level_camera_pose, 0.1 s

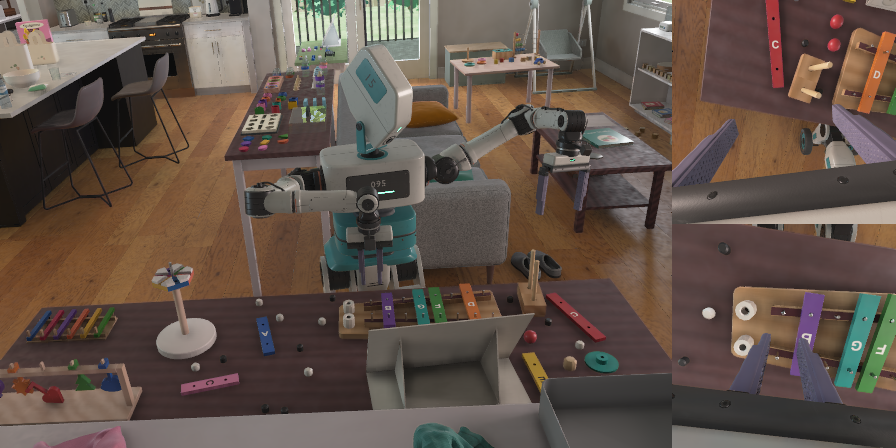R 40 942 1502, 0 100 0, 100 0 -2, 36. L 609 796 1604, -9 99 -12, -93 -12 -34, 128. Base. Camera 1830, -3 45 89, 100 7 0
R510735625500600500600500498036 L652699651491599488407488466128 B500500500

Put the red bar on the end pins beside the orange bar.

L660704654488598484410483460128
